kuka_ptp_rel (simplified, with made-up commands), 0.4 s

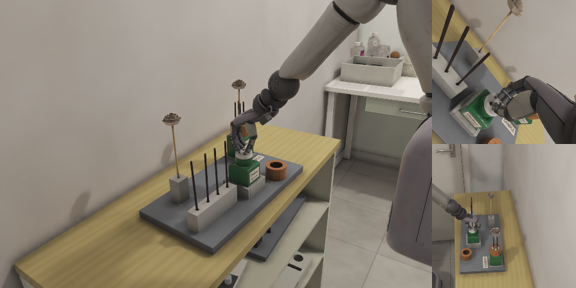R joints 155 1 2 117 24 -1 -27, 509 -132 143, 1 0 -100, 100 7 1, 12, tips 13 28 104, 18 53 105, 4 53 105, -10 53 102. Torso joints 773. Base. Camera 40 543 548, 58 -69 -43, -78 -62 -5

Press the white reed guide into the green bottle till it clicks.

PTP_REL {A1 3.43, A2 1.18, A3 -0.65, A4 0.20, A5 -1.38, A6 -3.58, A7 -1.21}
GRIP(50.5)
SET_thumb({thumb_x 0.2, thumb_y -21.2, thumb_z 0.4})
SET_index({index_x 0.2, index_y 22.2, index_z 1.2})
SET_middle({middle_x 0.1, middle_y 20.4, middle_z 0.8})
SET_ring({ring_x 0.0, ring_y 22.0, ring_z 0.6})
